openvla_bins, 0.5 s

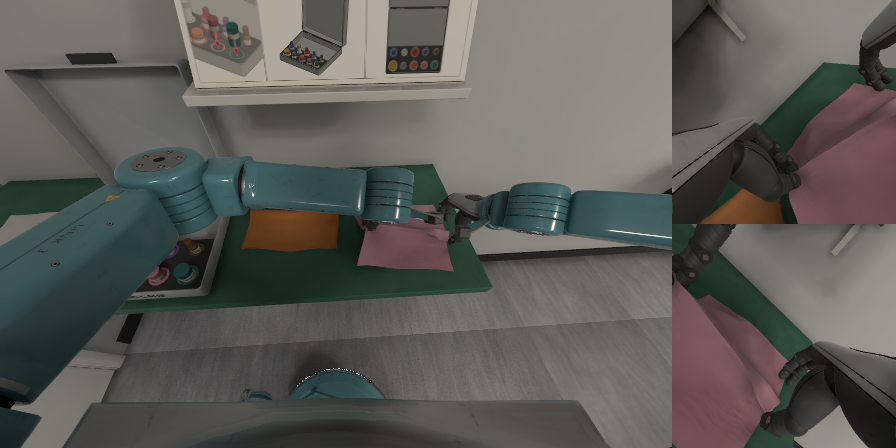R 270 10 544, 0 59 81, -4 -81 59, 52, tips 15 13 124, 21 80 125, 4 80 125. L 78 -8 522, 0 59 81, 4 81 -58, 0, tips 16 -31 124, 22 -44 123, 5 -42 123. Base. Camera 490, 0 -59 -81

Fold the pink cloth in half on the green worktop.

126 136 138 128 128 128 137 128 128 128 128 128 128 128 128 128 128 128 128 128 128 128 0 128 128 128 128 128 128 128 128 128 128 128 128
